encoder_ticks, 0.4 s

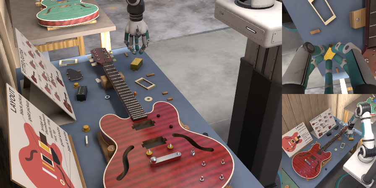R joints 40 42 111 1 26 30, 432 -305 128, 0 1 -100, 34 -94 -1, 27, tips 0 -22 147, 21 -6 146, 12 18 146, -13 17 146, -21 -7 146. Torso joints 884. Base. Camera 898 970 802, -29 -77 -56, -93 37 -3
2499,2530,3315,2059,2349,2385,27,0,-22,147,21,-6,146,12,18,146,-13,17,146,-21,-7,146,884,0,0,2048

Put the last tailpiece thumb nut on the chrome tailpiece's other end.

2629,2593,3187,2041,2412,2129,28,0,-22,147,21,-6,146,12,18,146,-13,17,147,-20,-7,147,884,0,0,2048
